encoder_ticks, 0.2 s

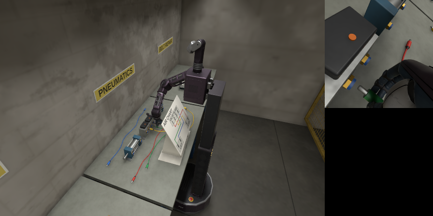R joints 64 -1 -128 75 -113 71 6, 375 17 59, 6 29 -96, -2 -96 -29, 11, tips 13 27 104, 19 50 104, 5 50 105, -8 36 47, -18 35 42. Torso joints 934. Base. Camera -197 1148 1132, 34 -75 -56, -91 -41 0
2772,2040,596,2906,759,2852,2118,11,13,27,104,19,50,104,5,50,105,-8,36,47,-18,35,42,934,0,0,2048

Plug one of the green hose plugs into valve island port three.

2772,2040,597,2906,759,2852,2118,0,14,40,100,18,44,102,5,44,103,-9,36,46,-18,35,42,934,0,0,2048
